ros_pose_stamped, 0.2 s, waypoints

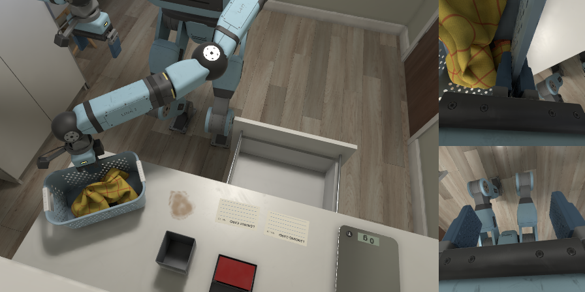R 472 -133 1077, 0 0 -100, 0 -100 0, 94. L 757 -70 888, 12 8 -99, -81 -57 -14, 6. Camera 1034 361 1659, -50 -11 -86, -26 96 3
right_pose: {position: {x: 0.4716, y: -0.1327, z: 1.0770}, orientation: {x: -1.000, y: 0.000, z: 0.001, w: 0.000}}
right_gripper: {position: 0.0940}
left_pose: {position: {x: 0.7571, y: -0.0699, z: 0.8880}, orientation: {x: -0.886, y: 0.457, z: -0.033, w: 0.064}}
left_gripper: {position: 0.0063}

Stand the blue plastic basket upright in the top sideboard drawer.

right_pose: {position: {x: 0.4710, y: -0.1325, z: 1.0775}, orientation: {x: -1.000, y: 0.000, z: 0.000, w: 0.000}}
left_pose: {position: {x: 0.7469, y: -0.0530, z: 0.9153}, orientation: {x: -0.877, y: 0.475, z: -0.034, w: 0.064}}
left_gripper: {position: 0.0004}
